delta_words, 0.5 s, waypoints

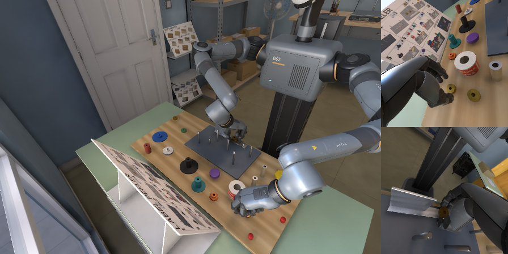R 164 619 653, 0 100 0, 93 0 38, 29, tips 16 25 123, 26 71 125, 6 70 124, -13 40 61. L 150 607 304, 0 100 1, 99 0 -12, 38, tips 17 -20 124, 26 -74 125, 6 -75 125, -13 -40 67. Base. Camera 662, -4 64 77, 100 6 0

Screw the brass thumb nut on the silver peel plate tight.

R right 2 up 1 near 2 ccw 51 close 7t501504500i499494500m500496500r500500506 L right 0 close 1t500500500i500500500m500501500r500500499 B500500500
